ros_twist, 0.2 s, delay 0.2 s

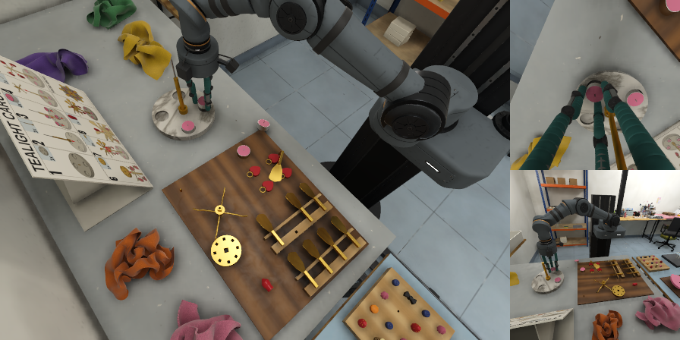R 409 -471 52, 0 -2 -100, 19 98 -2, 36. Base. Camera 703 23 700, -35 -29 -89, -75 66 8

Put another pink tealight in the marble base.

twist: {linear: {x: 0.000, y: 0.000, z: 0.000}, angular: {x: 0.00, y: 0.00, z: 0.00}}
gripper: {position: 0.028}
cmd_vel: {linear: {x: 0.000, y: 0.000}, angular: {z: 0.00}}
